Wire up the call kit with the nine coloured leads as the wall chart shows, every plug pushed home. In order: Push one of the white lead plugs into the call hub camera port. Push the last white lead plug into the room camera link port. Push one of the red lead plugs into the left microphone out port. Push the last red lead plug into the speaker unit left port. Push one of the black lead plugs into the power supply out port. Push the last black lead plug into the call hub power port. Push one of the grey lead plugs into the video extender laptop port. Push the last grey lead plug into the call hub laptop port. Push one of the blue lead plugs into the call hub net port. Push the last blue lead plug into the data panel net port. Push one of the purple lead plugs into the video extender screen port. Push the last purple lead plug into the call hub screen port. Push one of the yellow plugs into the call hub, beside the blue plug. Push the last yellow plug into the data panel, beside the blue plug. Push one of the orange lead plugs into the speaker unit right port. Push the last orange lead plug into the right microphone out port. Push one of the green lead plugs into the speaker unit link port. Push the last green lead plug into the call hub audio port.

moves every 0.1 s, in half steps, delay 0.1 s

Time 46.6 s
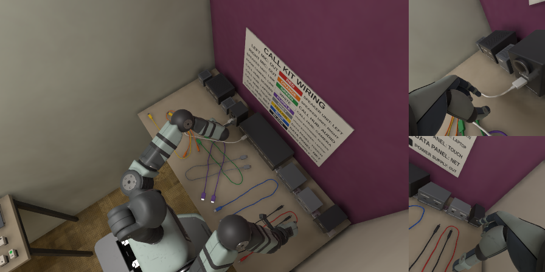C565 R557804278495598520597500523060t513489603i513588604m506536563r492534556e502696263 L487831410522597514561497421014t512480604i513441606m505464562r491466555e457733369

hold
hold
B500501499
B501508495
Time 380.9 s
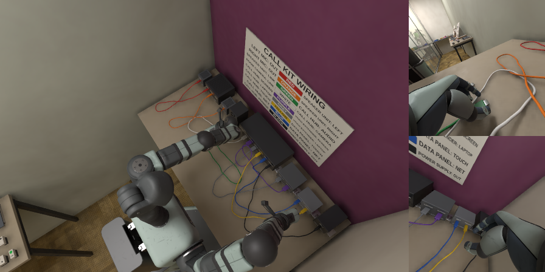C565 R560804291496598521597499524012t512522604i512557605m506537562r492534555e518693253 L472850414472587541583500556015t513480605i513441605m506463563r492466556e474772363

L504504491
L507500486
L507500483
L507498483
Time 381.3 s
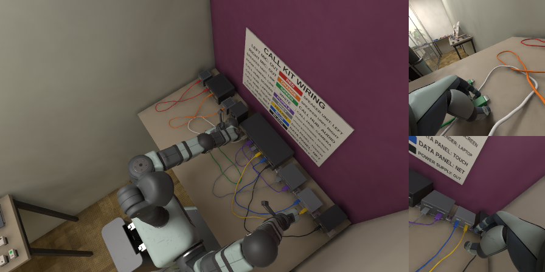C565 R560804291496598521597499524012t512522604i512557605m506537562r492534555e518693253 L473852412472587542583500556015t513480605i513441605m506463563r492466556e474774362

L506498484
L503498488t499500499
hold
L498498496t499500499
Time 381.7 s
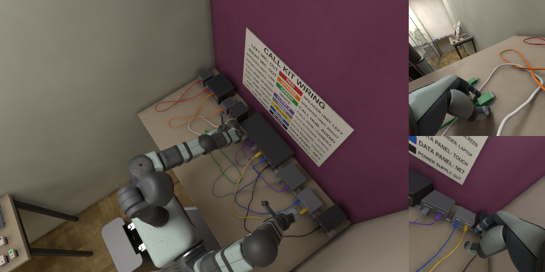C565 R560804291496598521597499524012t512522604i512557605m506537562r492534555e518693253 L475852409472587542583500556015t513480605i513441605m506463563r492466556e475774361

Lt499500500
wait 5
Lt500500501
hold
hold
L495498497t500501500
Lt500496500i500503500
